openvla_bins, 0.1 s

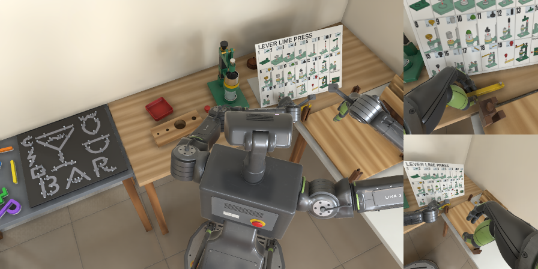R 465 -69 1174, -17 41 90, 61 -67 42, 30, tips 15 24 124, 24 70 125, 7 69 125, -10 41 66, -22 39 60. L 426 -114 1618, 48 30 82, 43 74 -52, 10, tips 15 -30 125, 24 -56 125, 7 -55 125, -10 -40 66, -22 -39 59. Base. Camera 1309, -3 -56 -83

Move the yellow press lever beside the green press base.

128 128 128 128 128 128 79 128 128 128 128 128 128 128 128 128 128 128 128 128 128 128 128 128 128 128 128 128 0 128 123 126 128 130 127 128 129 126 128 128 126 128 128 127 128 128 128
